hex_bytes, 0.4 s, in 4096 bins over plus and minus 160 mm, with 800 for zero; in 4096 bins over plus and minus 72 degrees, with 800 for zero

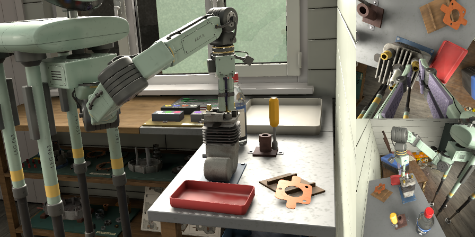R 118 300 1240, 0 100 0, 3 0 -100, 14. Base. Camera 536, -2 26 97, 100 8 0

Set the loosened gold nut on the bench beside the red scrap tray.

8167D08138017FFD4CC56800800800
